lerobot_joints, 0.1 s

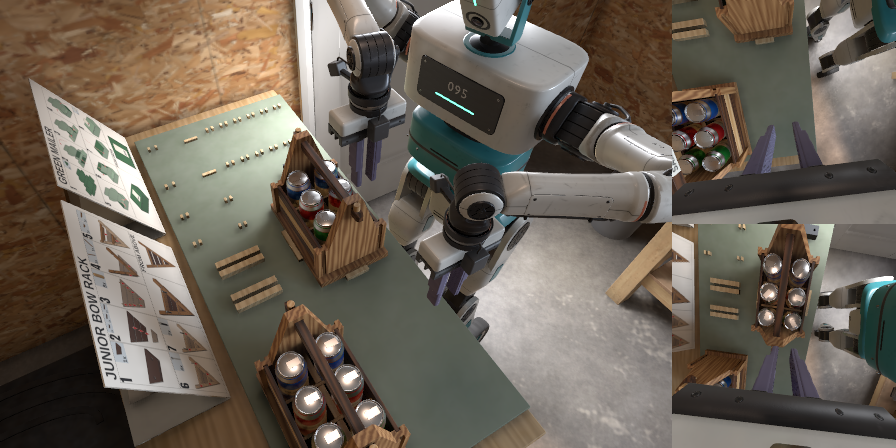R joints 139 10 -116 90 -41 80 168, 400 -12 306, 0 0 -100, -97 23 0, 21. L joints 128 46 -117 101 -65 87 -55, 450 241 241, 0 0 -100, -97 23 0, 32. Torso joints 387. Base. Camera 883 425 967, -43 -46 -78, -73 68 0
{"right_j1.pos": 139.5, "right_j2.pos": 9.8, "right_j3.pos": -115.8, "right_j4.pos": 90.2, "right_j5.pos": -40.7, "right_j6.pos": 79.9, "right_j7.pos": 167.6, "right_grip.pos": 17, "left_j1.pos": 128.0, "left_j2.pos": 46.0, "left_j3.pos": -117.3, "left_j4.pos": 100.8, "left_j5.pos": -64.8, "left_j6.pos": 87.3, "left_j7.pos": -55.2, "left_grip.pos": 25, "t1.pos": 387.4, "forward.pos": 0.0, "left.pos": 0.0, "turn_left.pos": 0.0}

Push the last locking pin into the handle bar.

{"right_j1.pos": 143.8, "right_j2.pos": 14.7, "right_j3.pos": -114.6, "right_j4.pos": 97.7, "right_j5.pos": -39.2, "right_j6.pos": 80.3, "right_j7.pos": 170.0, "right_grip.pos": 47, "left_j1.pos": 128.0, "left_j2.pos": 46.0, "left_j3.pos": -117.3, "left_j4.pos": 100.7, "left_j5.pos": -64.8, "left_j6.pos": 87.3, "left_j7.pos": -55.3, "left_grip.pos": 25, "t1.pos": 387.3, "forward.pos": 0.0, "left.pos": 0.0, "turn_left.pos": 0.0}
